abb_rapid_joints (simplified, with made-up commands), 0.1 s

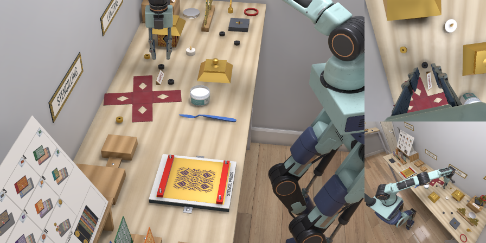R joints 54 67 38 50 -37 72 -104, 549 -430 69, 1 -1 -100, -98 18 -1, 41. Torso joints 358. Base. Camera 739 1319 1157, -11 -77 -63, -99 17 -3
MoveAbsJ [54.5,66.9,38.1,50.1,-37.1,71.8,-104.3], v10, fine, tool0;
g_MoveTo 40.5;
Set_torso [358.2];
Set_base [0.0,0.0,0.0];

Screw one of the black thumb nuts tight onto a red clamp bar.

MoveAbsJ [54.2,67.8,38.0,49.1,-37.0,72.0,-104.6], v40, fine, tool0;
Set_base [0.0,-0.2,0.0];
